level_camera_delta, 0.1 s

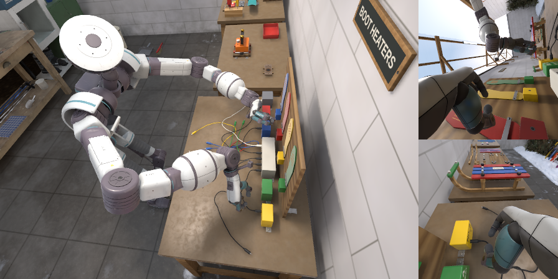R 62 1027 440, 51 86 1, -44 27 -86, 11, tips 24 36 133, 26 80 135, 8 55 92. L 218 871 769, 72 6 -70, 55 57 61, 11, tips 24 -36 133, 26 -80 136, 9 -54 93. Base. Camera 1127, -9 78 62, 99 11 0

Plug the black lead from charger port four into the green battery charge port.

R478506434488516504501t500500500i500499500m500500500 L500500500500500500501i500500500m500500500 B500500500
